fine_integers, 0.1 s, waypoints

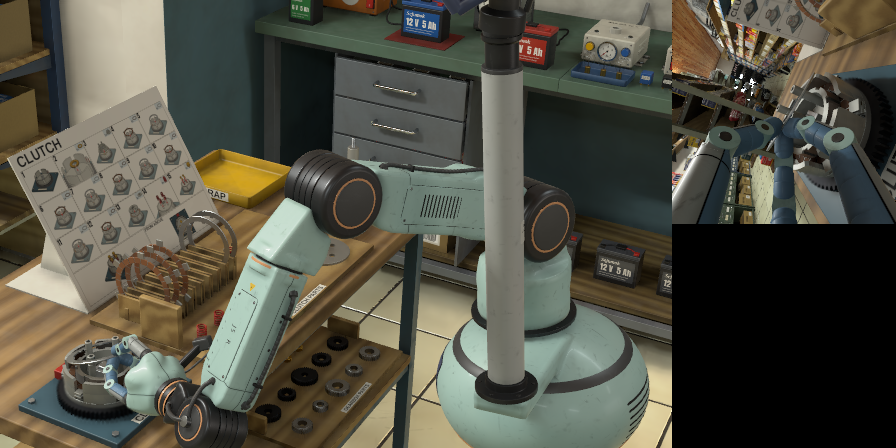R 442 420 101, 92 -38 -11, -9 8 -99, 0, tips 0 -10 147, 6 3 146, -6 4 146. Base. Camera -481 1501 1049, 41 -79 -46, -88 -48 3
44182,41967,10057,-10213,16069,-13929,14,0,-984,14679,649,319,14579,-616,361,14561,0,0,0

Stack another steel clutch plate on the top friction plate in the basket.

44086,42143,8857,-10195,16002,-13958,0,0,164,14081,45,-462,14091,-216,-339,14261,19,-1,-6
